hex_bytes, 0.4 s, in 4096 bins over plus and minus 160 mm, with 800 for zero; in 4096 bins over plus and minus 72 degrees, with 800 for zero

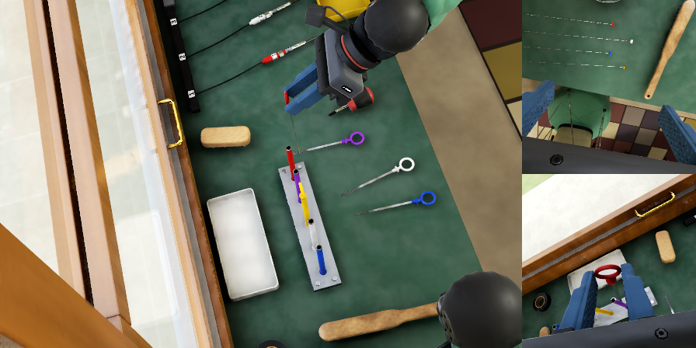R -82 1022 640, -75 64 -15, -5 17 98, 27. L 128 1008 225, 0 100 0, -24 0 97, 110. Camera 1311, -12 89 45, 99 13 0

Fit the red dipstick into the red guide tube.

82F82A8A58378306CAFFF7FF7F97FF800800800000
